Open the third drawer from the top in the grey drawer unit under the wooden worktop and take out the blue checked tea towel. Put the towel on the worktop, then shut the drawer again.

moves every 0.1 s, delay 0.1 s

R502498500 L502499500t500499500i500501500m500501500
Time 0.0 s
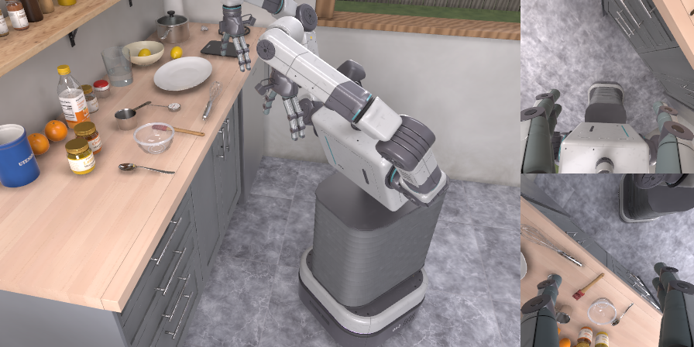C538 R480650597500600500554500416126t500425646i512574647m488574647e542637654 L516653500500600500446500584126t500575645i512426647m488426647e585638452

L499505498501499501500t500494500i500506500m500506500
L495516496502498503500t500488500i500512500m500512500
L490529493504496505500t500488500i500512500m500512500
L485541491505494507500t500490500i500511500m500511500
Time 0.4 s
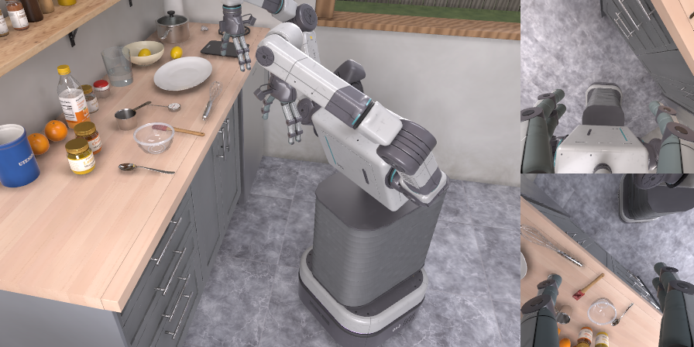C538 R481650597500600500554500416126t500425646i512574647m488574647e542637654 L514660499496600503444496583111t500565646i512437647m488437647e586641448

L482548490506492509500t500493500i500511500m500511500e505521471
L482548490506492509500t500495500i500511500m500511500e506521473
L482548490506493509500t500495500i500511500m500511500e501528472
L481550490506493509500t500494500i500511500m500511500e497535471
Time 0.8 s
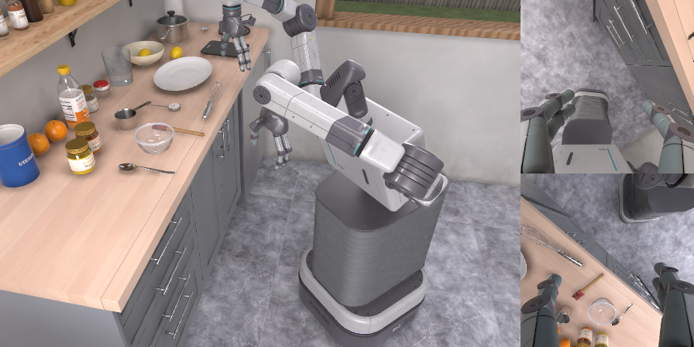C538 R481650597500600500554500416126t500425646i512574647m488574647e542637654 L505681495483598510436482575091t500557646i512449647m488449647e588651436

L481550489506493509500t500493500i500511500m500511500e499533474
R501499499 L482548490506493509500t500492500i500511500m500511500e502528479
L482548490506493509500t500491500i500512500m500512500e505525481
L482550490506492509500t500491500i500512500m500512500
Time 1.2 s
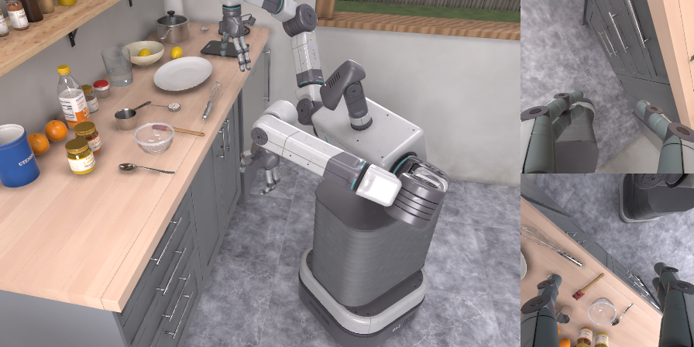C538 R480650597500600500554500416126t500425646i512574647m488574647e541637654 L496702491470594516432467566070t500549646i512462647m488462647e589663426

L481550490506492509500t500491500i500505500m500505500
L481550490506493509500t500492500i500505500m500505500
L481550490506493509500t500490500i500503500m500503500
L482548490506493509500t500499499i500502499m500502499e499524491
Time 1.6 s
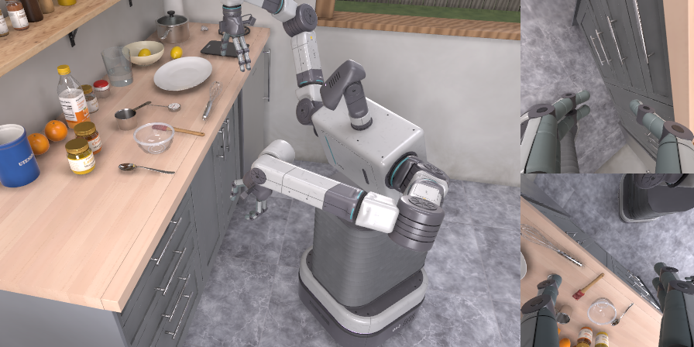C538 R480650597500600500554500416126t500425646i512574647m488574647e542637654 L487724487457588520431453555052t500538646i512469647m488469647e589674420

L481549490506492509500t500491498i500509498m500509498
L482549491506492509500t500497500i500501500m500501500
L481550491506492509500t500495500
L481548490506493509500t500497500i500501500m500501500
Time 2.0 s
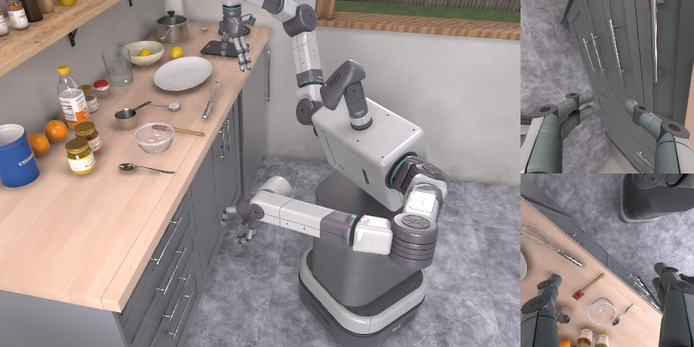C538 R480650597500600500554500416126t500425646i512574647m488574647e542637654 L478745483444580522432440542043t500533645i512472646m488472646e588684418

L481550490506493509500t500497500i500499500m500499500e491524499
L481550490506493509500t500498500i500499500m500499500e489524501
L481549491505492510500
L481550491505492509500
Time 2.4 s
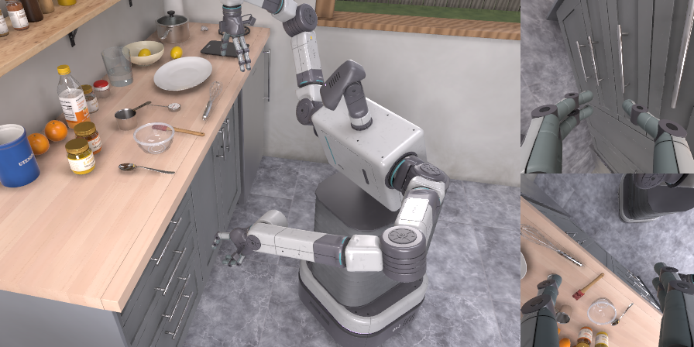C538 R480650597500600500554500416126t500425646i512574647m488574647e542637654 L469767479432570522437428529041t500530645i512472646m488472646e584694418

L481549491506493509500
L480550492506493508500
L479549493504493507500e488550511
L478548496503494506500e487550515
